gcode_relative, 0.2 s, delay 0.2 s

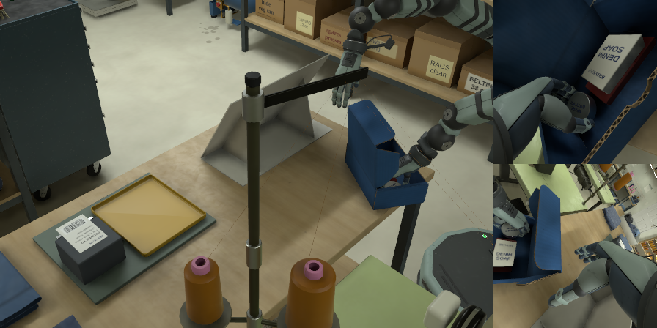R 642 -105 1069, -10 -9 -99, 68 72 -13, 81, tips 12 -11 103, 18 89 104, 3 90 105, -11 91 102. L 554 60 846, 0 1 -100, -98 20 0, 50, tips 13 -8 105, 18 -71 106, 3 -71 105, -11 -66 102. Base. Camera 1201 1065 1808, -17 -77 -61, -97 23 -1

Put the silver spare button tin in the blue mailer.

T1 G91 G1 X0.0 Y-0.4 Z0.0 A-0.1 B-0.2 C0.1 S80.6
T2 G91 G1 X0.0 Y-0.5 Z-0.1 A0.0 B0.0 C0.0 S34.9
